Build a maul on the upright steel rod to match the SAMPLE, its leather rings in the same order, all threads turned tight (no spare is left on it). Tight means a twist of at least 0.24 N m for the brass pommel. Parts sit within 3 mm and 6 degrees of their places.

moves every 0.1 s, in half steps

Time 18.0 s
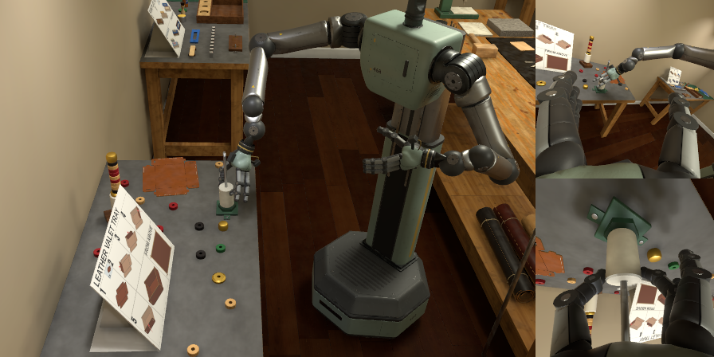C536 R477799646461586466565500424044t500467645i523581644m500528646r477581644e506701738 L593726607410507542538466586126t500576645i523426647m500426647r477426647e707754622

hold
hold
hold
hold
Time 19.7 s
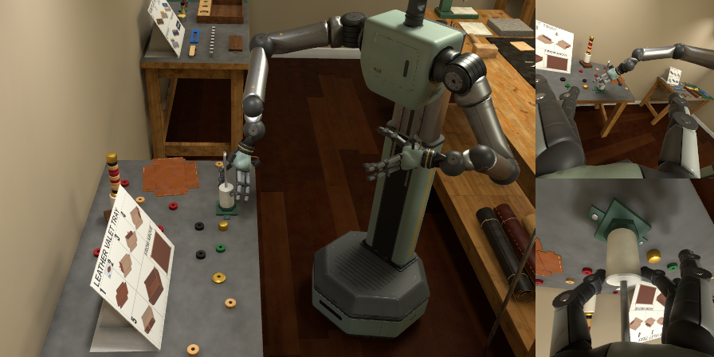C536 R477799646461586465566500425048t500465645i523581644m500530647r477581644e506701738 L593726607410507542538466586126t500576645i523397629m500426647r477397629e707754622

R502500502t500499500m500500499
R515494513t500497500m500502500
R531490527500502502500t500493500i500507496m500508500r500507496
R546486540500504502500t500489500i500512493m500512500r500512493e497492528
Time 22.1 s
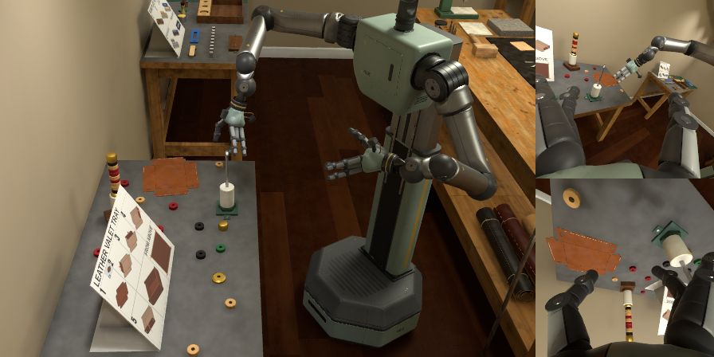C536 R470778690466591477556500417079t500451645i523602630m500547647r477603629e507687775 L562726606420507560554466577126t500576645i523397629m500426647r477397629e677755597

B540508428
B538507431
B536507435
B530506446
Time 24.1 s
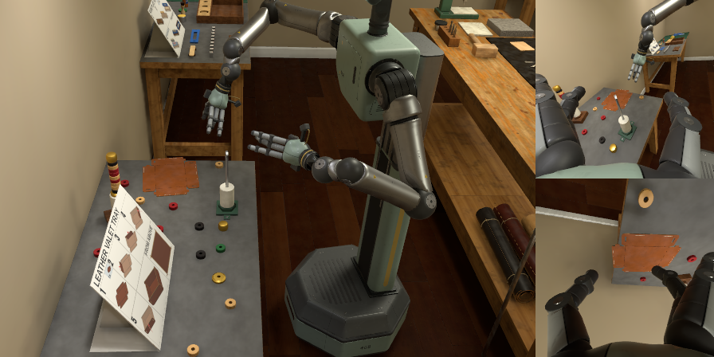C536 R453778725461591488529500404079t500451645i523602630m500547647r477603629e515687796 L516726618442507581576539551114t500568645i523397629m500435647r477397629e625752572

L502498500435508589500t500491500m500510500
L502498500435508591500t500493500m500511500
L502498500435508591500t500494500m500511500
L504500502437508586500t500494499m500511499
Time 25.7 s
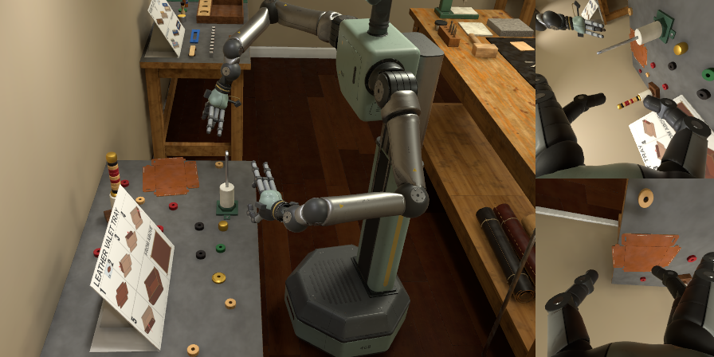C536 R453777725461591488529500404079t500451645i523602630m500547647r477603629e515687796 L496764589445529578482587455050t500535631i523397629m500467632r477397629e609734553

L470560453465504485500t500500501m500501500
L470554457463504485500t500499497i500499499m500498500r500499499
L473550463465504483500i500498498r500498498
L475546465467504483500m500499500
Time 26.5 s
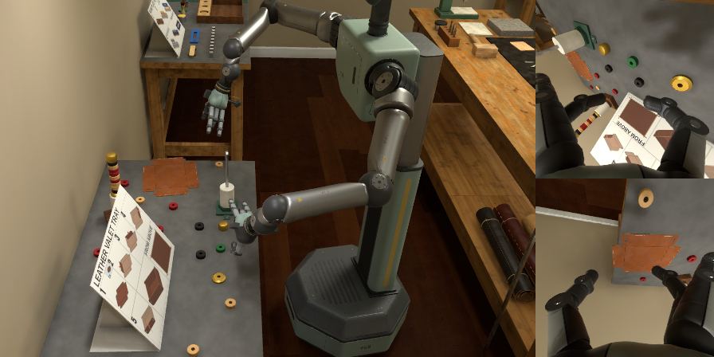C536 R453777725461591488529500404079t500451645i523602630m500547647r477603629e515687796 L484788571462575555495557418050t500535630i523400631m500467632r477400631e582723550

L481532475467504479500i500498498r500498498e430462511
L481532477467502479500e429466515
L481532479467504479500i500499499r500499499e425470525
L483530479467504479500e421474533
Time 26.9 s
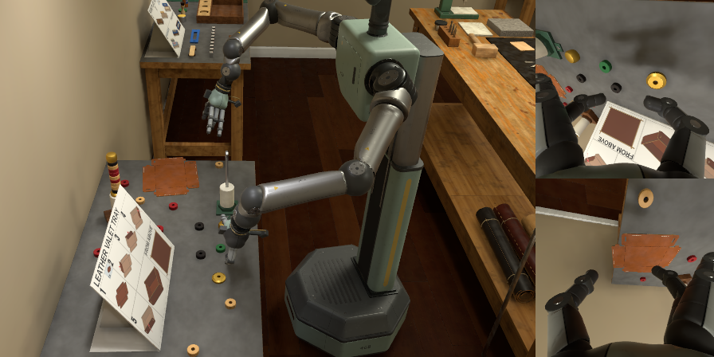C536 R453778725461591488529500404079t500451645i523602630m500547647r477603629e515687796 L479796565476590536500537407050t500535630i523400631m500467632r477400631e567715553

L483526481467502479500e420478541
L485526483469502479500e416486551
L485530485469502479500e412490563
L483536483471502479500
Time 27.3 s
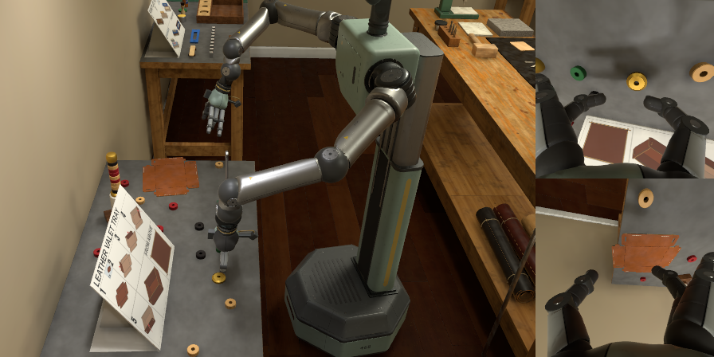C536 R453778725461591488529500404079t500451645i523602630m500547647r477603629e515687796 L476803560492599514502514401050t500535630i523398630m500467632r477398630e551711563

L483540483475502483500
L492544490486500489500
L500542498494500496500
L504524502e470514559
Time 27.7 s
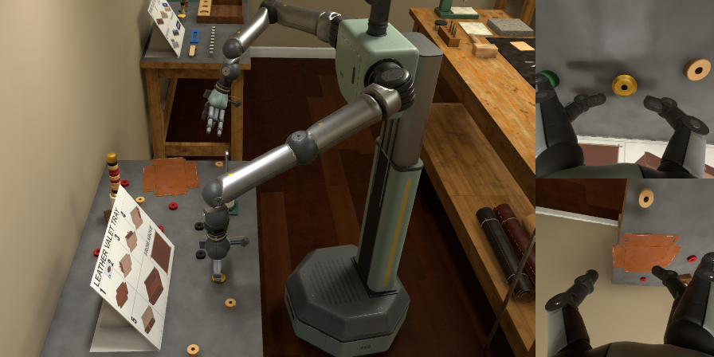C536 R453778725461591488529500404079t500451645i523602630m500547647r477603629e515687796 L473812557501600502502502400050t500535630i523398630m500467632r477398630e534713584

L506508502498500502500e489508524
L506498502
hold
hold
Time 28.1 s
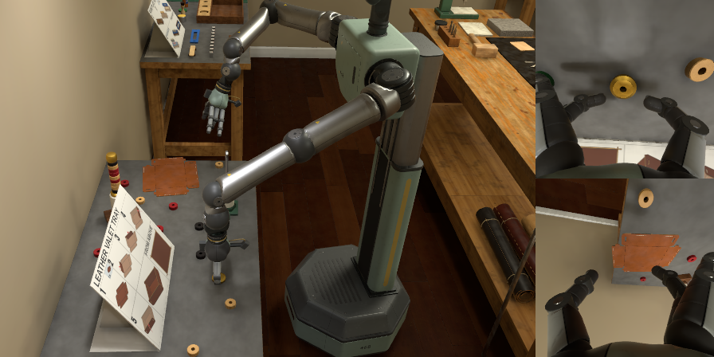C536 R454777725461591488529500404079t500451645i523602630m500547647r477603629e516687796 L472814557500600502502502400050t500535630i523398630m500467632r477398630e533713587

hold
hold
L508508506
L508518508
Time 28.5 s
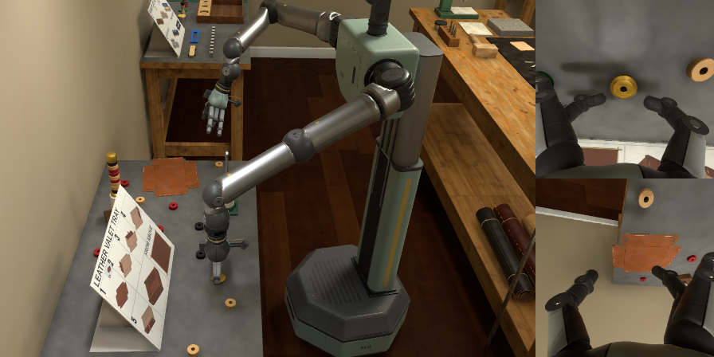C536 R453778725461591488529500404079t500451645i523602630m500547647r477603629e515687796 L472815557500600501502502400050t500535630i523398630m500467632r477398630e533714587

L506530508
Re496502496 L506538506e497526522
L506530504e501514520
L510522504e504508510
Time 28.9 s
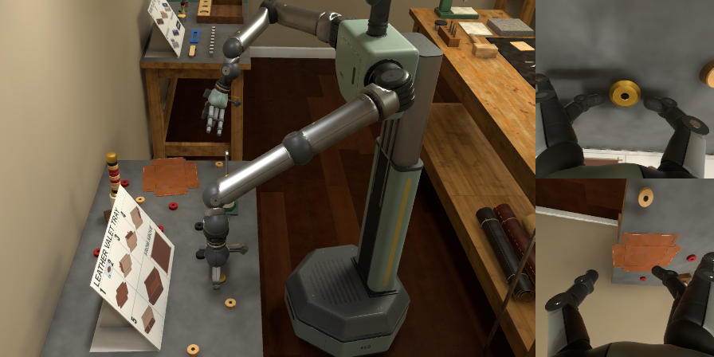C536 R453777725460591488529500404079t500451645i523602630m500547647r477603629e515686796 L472821558499600502502502400050t500535630i523398630m500467632r477398630e533717590

Le504510500
hold
Lt500500502m500499501
Lm500499502
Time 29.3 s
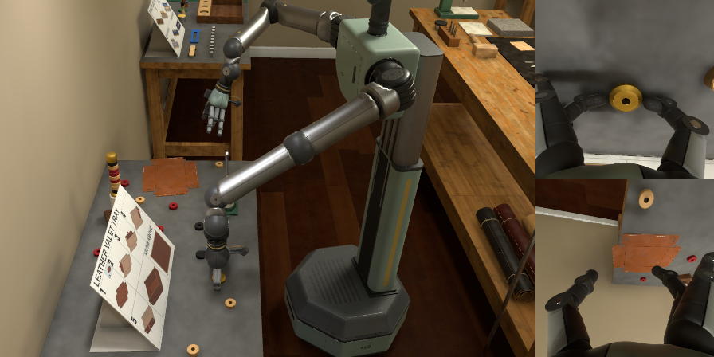C536 R454778726461591488529500404079t500451645i523602630m500547647r477603629e515687796 L472822558500600502502502400049t500534629i523398630m500467631r477398630e533718590

L510508504t500499501i500499499m500502500r500499499
L510510504500498500500t500496500m500506500
hold
L512510504500498498500
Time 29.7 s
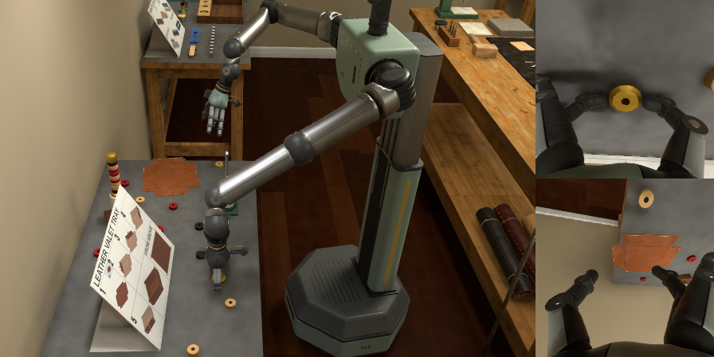C536 R454778725461591488529500404079t500451645i523602630m500547647r477603629e515687796 L472822558499600501503501400044t500532628i523399631m500470630r477399631e533718590

L512510504500496498500t500495501m500505501e504502496
Lt500494501e506498488
L510508502502496500500t500499501m500504501
Lt500498500m500503499
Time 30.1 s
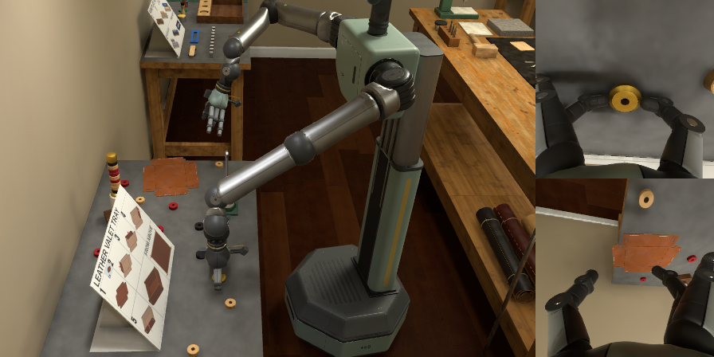C536 R454778726461591488529500404079t500451645i523602630m500547647r477603629e515687796 L472822558500600501505501400039t500529628i523399631m500472630r477399631e534717588

L510508504500498500500t500494499i500501501m500510497r500501501
L510504504500500500500t500490497i500505504m500515494r500505504
L510498504502502500500i500507506m500516494r500507506
L512488502502504500500t500489497i500507506r500508506
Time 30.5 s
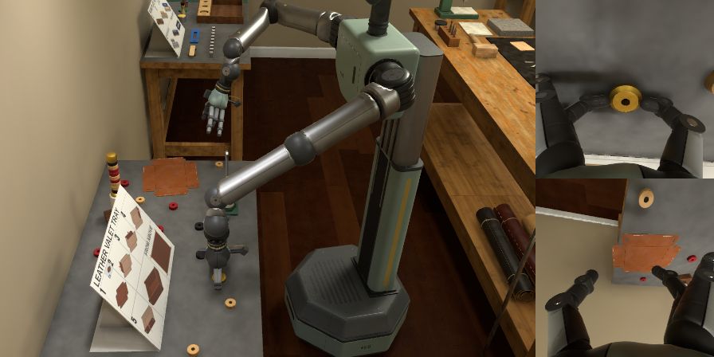C536 R453778725461591488529500404079t500451645i523602630m500547647r477603629e515687796 L472822558500600502505502400037t500529628i523402633m500474629r477401633e534716587

L510476502500506500500i500506505m500515494
L508444512i500507505r500506505
L507414530500502500500t500489496r500507504
L506402548500502500500i500503502r500507504
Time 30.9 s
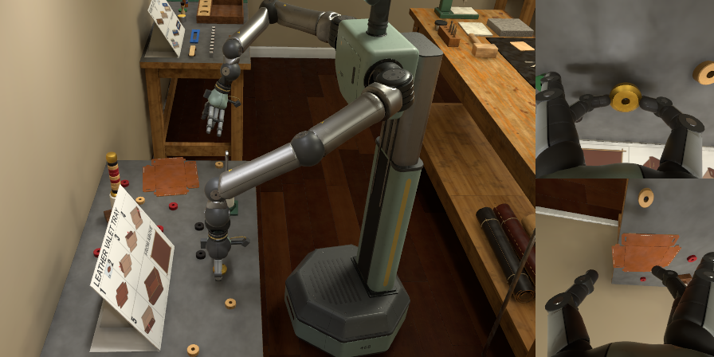C536 R453777725461591488529500404079t500451645i523602630m500547647r477603629e515687796 L473811561500600502502502400036t500528629i523410639m500474629r477409639e539706573

L507414568i500503502r500506504e515446467
L503418578i500503502r500507504e503452484
L501420580e498454496
L501420578m500516494r500502501e490444504
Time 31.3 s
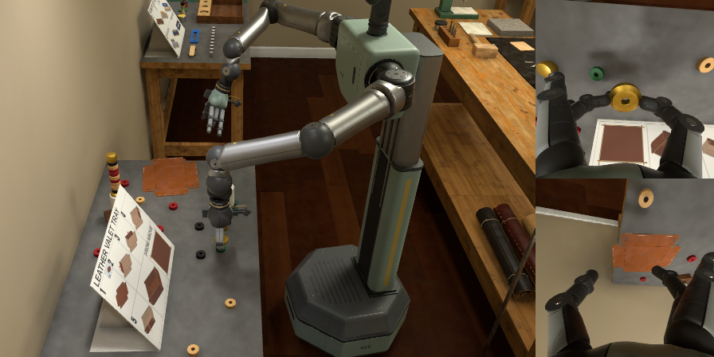C536 R453777725461591488529500404079t500451645i523602630m500547647r477603629e516687796 L474793577500600501502501400036t500528629i523413641m500474630r477418644e542695567

L505422576r500501500e482430511
L503420578500500500500e483430517
L505422576e481432527
L503422578t500489495r500503501e481442529
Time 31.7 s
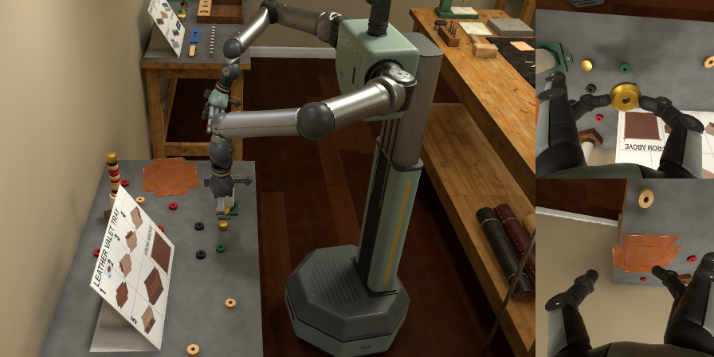C536 R453778725461591488529500404079t500451645i523602630m500547647r477603629e515687796 L474777594500600501502501400036t500528629i523413641m500475630r477419644e540679569

L503422578e481438535
L503422578e482434541
L503422576e482440545
L503424582e484440549
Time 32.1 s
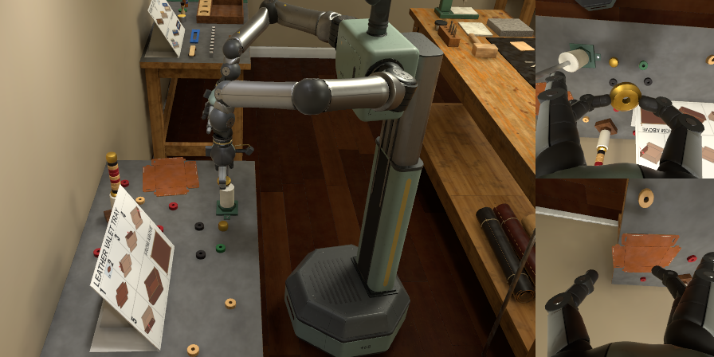C536 R453778725461591488529500404079t500451645i523602630m500547647r477603629e515687796 L475760611500600501502501400036t500528629i523413641m500475630r477422645e537665576

L505430584e484442555
L503434586e482454557
L503442590e484454563
L503456588e482462565
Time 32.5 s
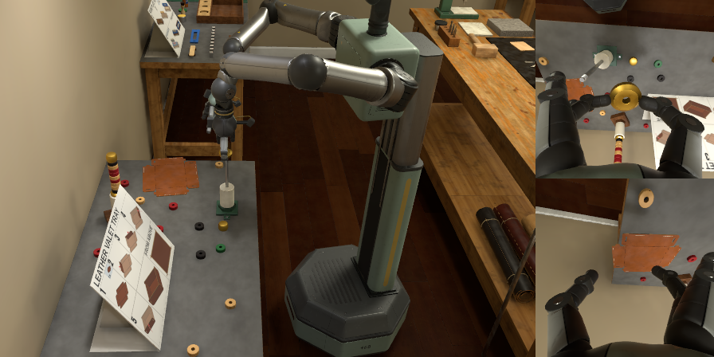C536 R453778725461591488529500404079t500451645i523602630m500547647r477603629e515687796 L475746630500600502502502400036t500528629i523413641m500475630r477422645e535653588

L505472582e480482559
L505484568e482496547
L504492554
L503500532
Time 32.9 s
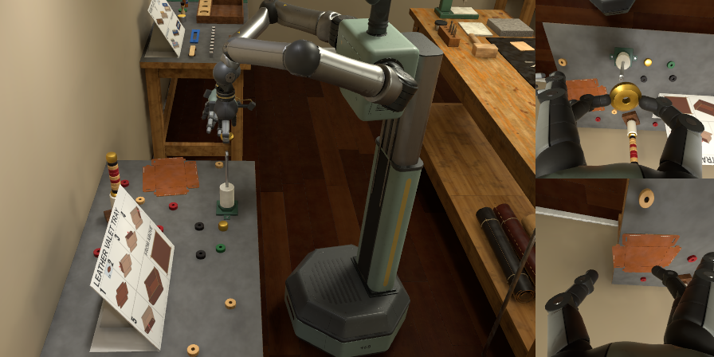C536 R453778726461591488529499404079t500451645i523602630m500547647r477603629e515687796 L476742646500600501502501400036t500528629i523413641m500475630r477422645e531650598

L502508510
L502508500
L504508498
L504506498
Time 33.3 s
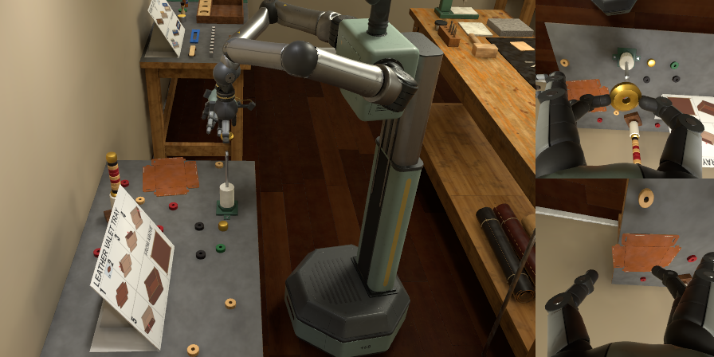C536 R453778725461591488529500404079t500451645i523602630m500547647r477603629e515686796 L476744648500600502502502400036t500528629i523413641m500475630r477422645e530652599

L504502498
hold
hold
Lt500489494m500515495
hold
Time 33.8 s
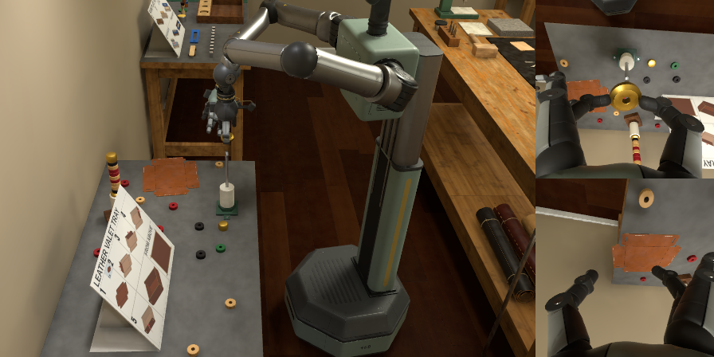C536 R453778726461591488529500404079t500451645i523602630m500547647r477603629e515687796 L476745648500600502502502400036t500528629i523413641m500475630r477422645e530652599

L506496496
hold
hold
hold
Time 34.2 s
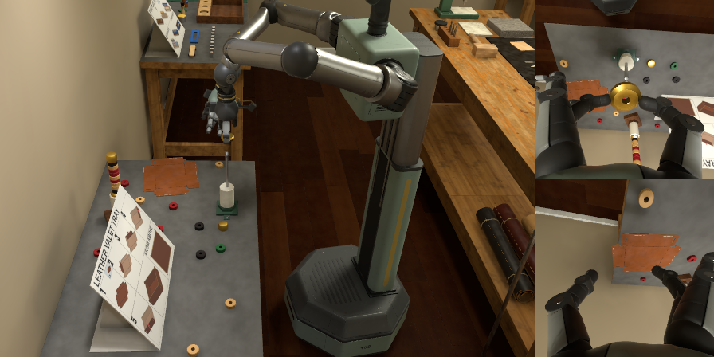C536 R453778725461591488529500404079t500451645i523602630m500547647r477603629e515687796 L476745647500600502502502400036t500528629i523413641m500475631r477422645e531652599

L502510498492500500500
L502522498484500499500
L500532498482500497500
L498534498482500497500e482510557
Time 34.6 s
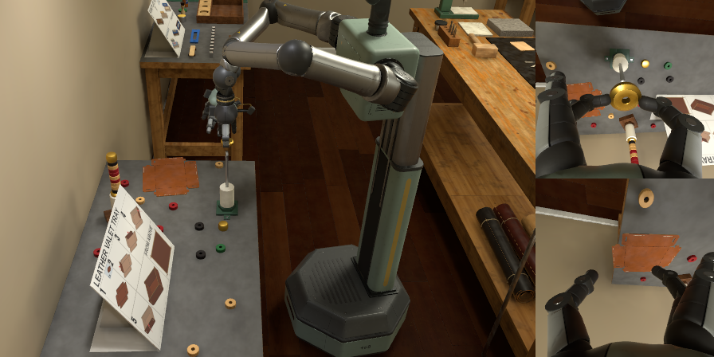C536 R453778726461591488529500404079t500451645i523602630m500547647r477603629e515687796 L476750647502600491502491400036t500528629i523413641m500475631r477422645e528653605

L502534498e490500544
L504526498e495502522
L504514496
hold
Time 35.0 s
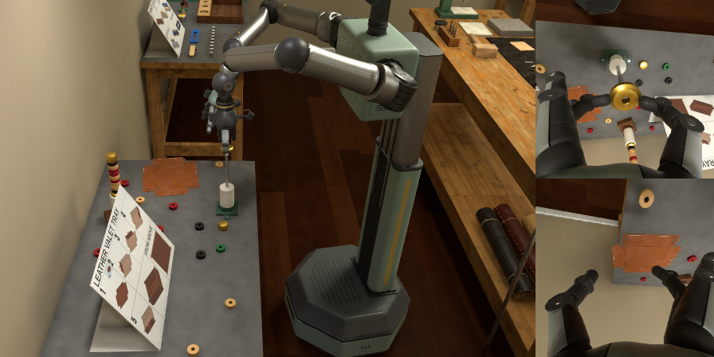C536 R453778725461591488529500404079t500451645i523602630m500547647r477603629e515687796 L476756646502599488502488401036t500528629i523413641m500475631r477422645e527654611

hold
hold
hold
hold
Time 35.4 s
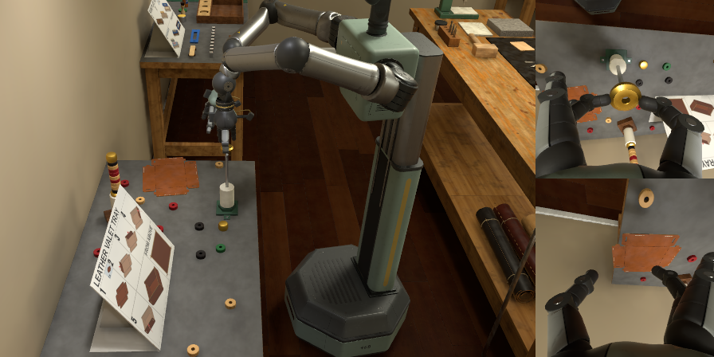C536 R453778726461591488529499404079t500451645i523602630m500547647r477603629e515687796 L476756647502599488502488401036t500528629i523413641m500475631r477422645e527654611

L504502500
L504506500
L502508500
L502508498
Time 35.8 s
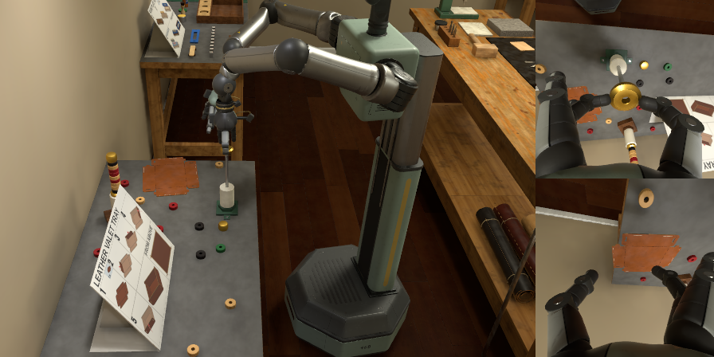C536 R453778725461591488529500404079t500451645i523602630m500547647r477603629e515687796 L476757647502599488501488401036t500528629i523413641m500475631r477422645e526655611

L502506498
L504504498
hold
hold
hold
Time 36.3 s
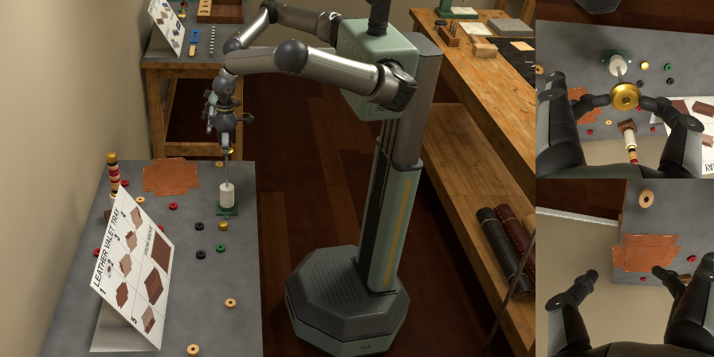C536 R453778725461591488529500404079t500451645i523602630m500547647r477603629e515687796 L476758647502599488502488401036t500528629i523413641m500475631r477422645e526656611

L502516500500500502500
L502530498498500506500
L504522498499500516500
L508508498499500526500
